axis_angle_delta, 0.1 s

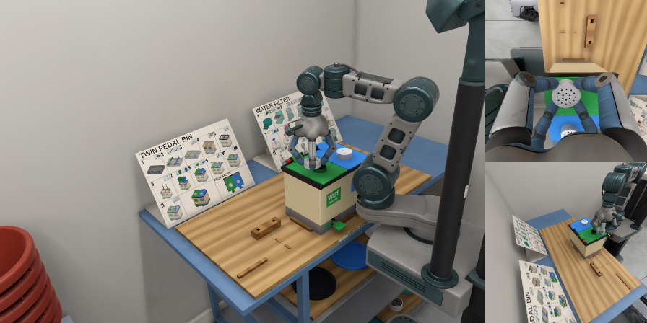R 387 164 282, 1 1 -100, 71 -70 0, 46, tips 0 -32 156, 32 0 157, 0 33 157, -33 0 157. Base. Camera -431 1003 926, 72 -50 -48, -61 -79 -10

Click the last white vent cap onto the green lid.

position: 0.8 -3.8 -0.6; rotation: -0.93 -0.36 0.00 0.5; gripper: 3.1; thumb: 0.0 2.2 -1.0; index: -3.5 0.0 -1.9; middle: 0.0 -3.5 -1.8; ring: 3.5 0.0 -1.9
base: 0.0 0.0 0.0
